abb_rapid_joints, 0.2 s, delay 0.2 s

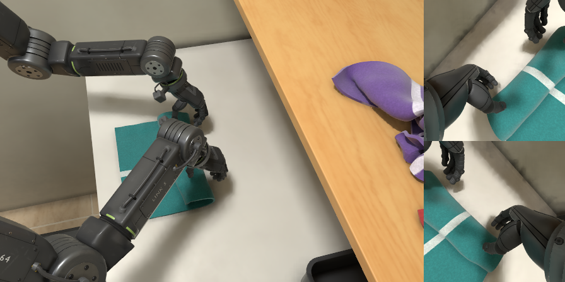R joints 29 12 -48 85 18 -73 37, 506 -14 60, -22 5 -97, 96 19 -21, 40, tips 13 13 104, 18 65 105, 3 66 105, -11 66 102, -23 67 92. L joints 16 15 -22 93 18 -77 16, 503 141 61, -22 -6 -97, -96 15 21, 39, tips 12 -13 105, 17 -65 106, 3 -65 105, -10 -66 102, -23 -68 92. Torso joints 840. Base. Camera 383 -490 851, 17 57 -81, 97 -24 4
T_ROB_R: MoveAbsJ [29.4,11.7,-48.2,84.7,18.3,-73.4,37.2], vmax, fine, tool0;
T_ROB_R: g_MoveTo 39.6;
T_ROB_R: Set_thumb [12.6,13.2,104.3];
T_ROB_R: Set_index [17.5,65.3,105.1];
T_ROB_R: Set_middle [3.1,65.5,105.0];
T_ROB_R: Set_ring [-10.7,65.6,102.0];
T_ROB_R: Set_little [-23.1,67.3,91.8];
T_ROB_L: MoveAbsJ [15.6,15.1,-21.9,93.3,18.2,-76.9,15.7], vmax, fine, tool0;
T_ROB_L: g_MoveTo 39.4;
T_ROB_L: Set_thumb [12.5,-13.1,104.5];
T_ROB_L: Set_index [17.4,-65.1,105.6];
T_ROB_L: Set_middle [3.3,-65.0,105.4];
T_ROB_L: Set_ring [-10.2,-65.9,102.1];
T_ROB_L: Set_little [-23.4,-67.6,91.8];
Set_torso [840.0];
Set_base [0.0,0.0,0.0];

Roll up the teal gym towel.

T_ROB_R: MoveAbsJ [30.6,12.0,-52.4,78.7,19.9,-67.9,39.0], vmax, fine, tool0;
T_ROB_R: g_MoveTo 40.2;
T_ROB_R: Set_thumb [12.6,12.5,104.3];
T_ROB_R: Set_index [17.6,65.4,105.0];
T_ROB_R: Set_middle [3.4,65.7,104.9];
T_ROB_R: Set_ring [-10.7,66.2,102.0];
T_ROB_R: Set_little [-23.1,67.9,91.8];
T_ROB_L: MoveAbsJ [15.0,14.3,-22.7,87.9,17.5,-71.9,14.8], vmax, fine, tool0;
T_ROB_L: g_MoveTo 40.6;
T_ROB_L: Set_thumb [12.4,-12.9,104.6];
T_ROB_L: Set_index [17.1,-65.0,105.8];
T_ROB_L: Set_middle [3.3,-65.0,105.3];
T_ROB_L: Set_ring [-10.2,-66.5,102.1];
T_ROB_L: Set_little [-23.4,-68.1,91.7];
